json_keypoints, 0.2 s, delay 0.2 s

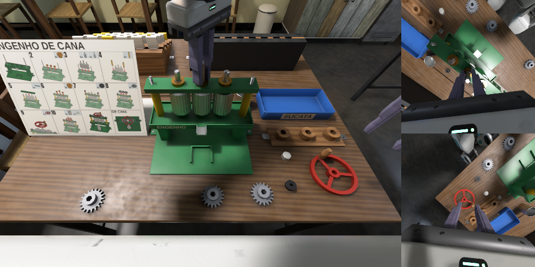R 332 -365 233, 0 0 -100, 77 64 0, 41. L 502 -2 242, 1 -1 -100, -77 64 -1, 20. Base. Head 0 55. Camera 139 0 510, 58 0 -82, 0 -100 0
{"right": {"points": [331.4, -364.8, 353.2, 308.2, -384.2, 233.0, 355.2, -344.9, 233.3]}, "left": {"points": [500.5, -1.3, 362.1, 486.3, 10.5, 241.9, 516.8, -14.8, 242.3]}, "base": [0.0, 0.0, 0.000], "head": [0.000, 0.961]}

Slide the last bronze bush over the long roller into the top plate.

{"right": {"points": [333.0, -359.8, 346.3, 306.3, -381.6, 226.4, 358.3, -337.4, 226.2]}, "left": {"points": [502.1, -2.0, 350.0, 486.5, 10.5, 230.1, 516.9, -14.8, 230.0]}}
